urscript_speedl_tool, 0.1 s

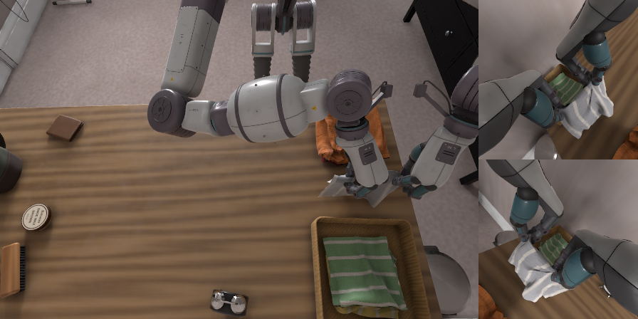R 255 650 227, 3 100 1, 35 0 -94, 0, tips 23 42 154, 30 62 155, 4 60 153. L 372 647 223, -3 100 2, 36 -1 93, 0, tips 21 -46 153, 31 -63 155, 6 -61 153. Base. Camera 1641, -5 91 41, 100 6 0

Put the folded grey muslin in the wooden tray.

speedl(in_tool([-0.038, 0.092, 0.021, 0.12, 0.00, -0.07]), a=5) # right
rq_move(255) # right
set_thumb([0.000, 0.000, 0.000]) # right
set_index([0.000, 0.000, 0.000]) # right
set_middle([0.000, 0.000, 0.000]) # right
speedl(in_tool([-0.043, -0.095, 0.025, -0.07, -0.04, 0.00]), a=5) # left
rq_move(255) # left
set_thumb([0.000, 0.000, 0.000]) # left
set_index([0.000, 0.000, 0.000]) # left
set_middle([0.000, 0.000, 0.000]) # left
set_base([0.000, 0.000, 0.00])
